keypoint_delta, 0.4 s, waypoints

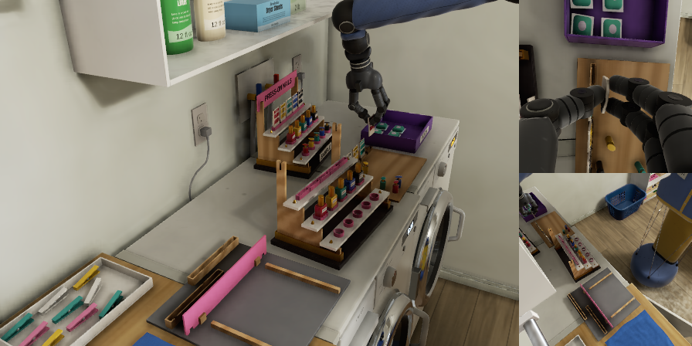R 335 579 1485, 26 95 15, 84 -15 -52, 0, tips 0 -12 176, 15 12 177, -15 9 178. Camera 720, -2 46 89, 100 4 0

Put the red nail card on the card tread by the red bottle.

R490433352500499498492501502t500502499i500499500m500498499
